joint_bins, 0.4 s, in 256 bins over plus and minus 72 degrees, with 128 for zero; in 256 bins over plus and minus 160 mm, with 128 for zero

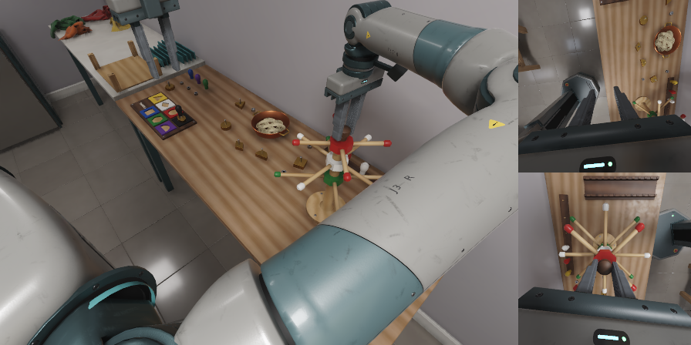R joints 109 31 -108 84 -74 84 -14, 685 -201 344, 0 0 -100, -89 45 0, 33. L joints 128 42 -104 108 120 -93 136, 521 211 497, 0 0 -100, 95 -31 0, 44. Torso joints 762. Base. Camera 113 -325 803, 56 39 -74, 52 -85 -5

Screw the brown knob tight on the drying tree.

132 127 120 128 133 123 211 45 128 128 128 128 128 128 128 88 128 128 128 128
